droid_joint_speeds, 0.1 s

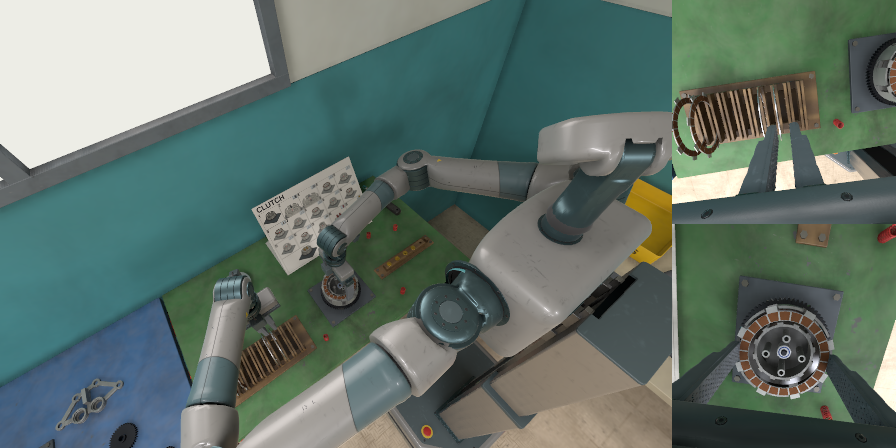R joints 74 -16 -98 83 75 -84 11, 426 248 94, 0 0 -100, -100 1 0, 114. L joints 96 92 -106 123 -93 80 30, 391 514 193, 0 -6 -100, -1 -100 6, 16. Torso joints 816. Base. Camera -1 473 1065, 53 -30 -80, -57 -82 -8

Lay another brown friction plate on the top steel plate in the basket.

[0.00, 0.00, 0.00, 0.01, 0.00, 0.00, 0.01, 0.19, -0.05, 0.01, 0.03, 0.02, -0.02, -0.02, 0.01, 0.87, 0.001, 0.000, 0.000, 0.00]
